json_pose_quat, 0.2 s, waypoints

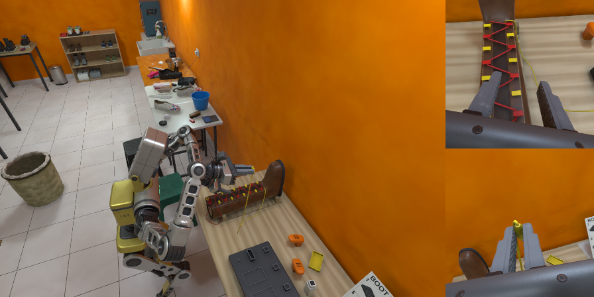R 498 -299 639, 98 0 -22, 0 -100 1, 11. L 484 -14 247, 78 0 -62, -13 -98 -16, 48. Base. Camera 240 -953 1286, 18 77 -61, 97 -24 -1
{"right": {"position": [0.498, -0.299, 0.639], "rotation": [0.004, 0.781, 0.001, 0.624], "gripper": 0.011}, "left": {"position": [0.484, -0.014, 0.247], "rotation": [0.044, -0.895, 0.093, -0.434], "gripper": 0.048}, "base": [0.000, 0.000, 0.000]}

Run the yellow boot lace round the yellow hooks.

{"right": {"position": [0.493, -0.320, 0.688], "rotation": [0.011, 0.732, -0.010, 0.681], "gripper": 0.000}, "left": {"position": [0.507, -0.022, 0.241], "rotation": [0.049, -0.889, 0.143, -0.432]}}
